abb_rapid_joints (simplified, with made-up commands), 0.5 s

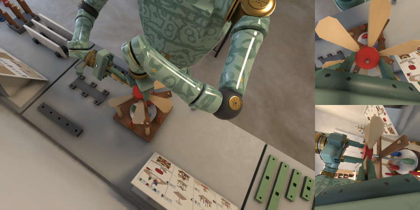R joints 28 39 -34 113 127 -63 14, 400 -48 252, 0 98 -19, 50 -16 -85, 4. L joints 79 19 -71 110 131 -138 -71, 398 42 258, -1 0 -100, 50 86 -1, 67. Torso joints 347. Base. Camera 642 237 832, -36 -18 -92, -54 84 5
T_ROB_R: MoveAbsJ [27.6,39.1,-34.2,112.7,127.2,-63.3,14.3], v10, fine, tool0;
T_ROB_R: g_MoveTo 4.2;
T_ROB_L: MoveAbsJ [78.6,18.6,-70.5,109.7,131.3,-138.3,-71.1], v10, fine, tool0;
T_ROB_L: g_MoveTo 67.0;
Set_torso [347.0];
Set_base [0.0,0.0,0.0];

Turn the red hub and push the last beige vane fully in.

T_ROB_R: MoveAbsJ [28.2,38.4,-35.0,112.7,125.9,-62.7,15.1], v20, fine, tool0;
T_ROB_R: g_MoveTo 0.2;
T_ROB_L: MoveAbsJ [78.5,18.6,-70.5,109.6,131.2,-138.3,-71.2], v10, fine, tool0;
T_ROB_L: g_MoveTo 57.1;
Set_base [0.0,-0.2,0.0];
